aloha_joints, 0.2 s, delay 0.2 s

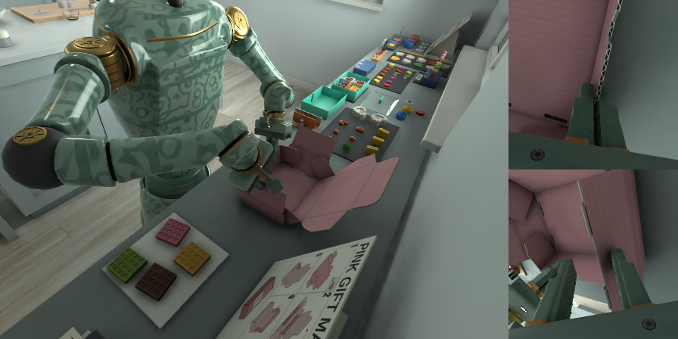R joints 99 51 -90 108 126 -69 72, 502 -122 924, 3 57 -82, -2 -82 -57, 36. L joints 48 26 -52 128 88 -128 24, 421 65 827, 23 -25 -94, -97 0 -24, 3. Torso joints 240. Base. Camera 732 -547 1389, -38 63 -67, 81 58 8
[0.836, 0.458, -0.910, 2.229, 1.544, -2.234, 0.427, 0.02, 1.722, 0.888, -1.563, 1.879, 2.198, -1.211, 1.250, 0.33, 0.240, 0.000, 0.000, 0.000]

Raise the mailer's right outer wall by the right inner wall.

[0.833, 0.454, -0.912, 2.219, 1.544, -2.230, 0.421, 0.00, 1.726, 1.076, -1.561, 1.843, 2.305, -1.292, 1.055, 0.32, 0.239, 0.000, 0.000, 0.000]
